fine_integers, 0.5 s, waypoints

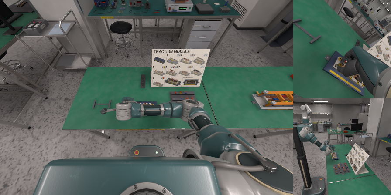R 389 131 76, 0 1 -100, 99 10 0, 3, tips 16 33 124, 16 58 126, 7 44 68, -10 41 61, -21 40 55. Base. Head 0 60. Camera 119 -1 689, 50 0 -87, 0 -100 0
38898,13060,7563,-20968,-23260,-76,335,1598,3286,12430,1605,5812,12559,657,4429,6803,-966,4076,6099,-2097,4033,5501,0,0,0,15,10500

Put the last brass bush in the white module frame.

39371,14142,5747,-21959,-22358,-129,31,1668,3848,12277,1685,5265,12388,651,4421,6782,-977,4091,6085,-2058,4035,5494,-4,19,-4,13,10499
